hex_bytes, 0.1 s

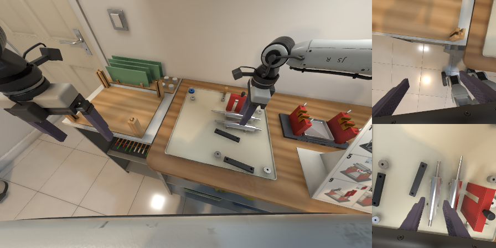R 237 413 349, 0 100 0, 25 0 97, 46. L -295 322 201, 0 100 0, 100 0 2, 128. Base. Camera 491, 0 80 61, 100 0 0

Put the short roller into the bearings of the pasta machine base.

80E7FC85D800800800A4D800800800800800800000800800800
